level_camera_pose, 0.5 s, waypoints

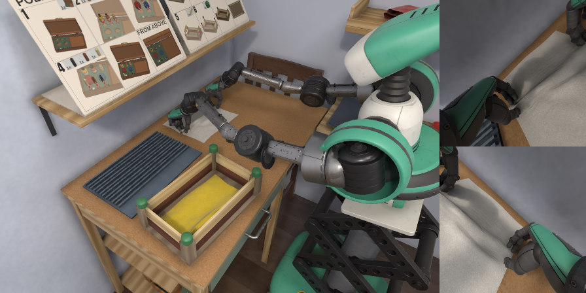R -31 769 1198, 0 100 1, -88 0 47, 17, tips 15 25 124, 24 59 125, 7 54 125, -10 40 66, -21 39 60. L -155 769 1017, 1 100 0, 74 -1 -67, 14, tips 15 -32 125, 24 -63 125, 6 -58 125, -10 -41 66, -21 -39 59. Base. Camera 1585, 0 65 76, 100 0 0
R492692549500600501412500547017t500500500i500500500m500500500r500500500l500500500 L461692504501600500574499433014t500500500i500500500m500500500r500500500l500500500 B500500500

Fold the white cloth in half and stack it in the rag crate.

R493694549500600500411500546000t501516497i499493498m499490497r500500498l500500498 L461694504501600499574498433004t501490498i500502500m500506499 B501499500
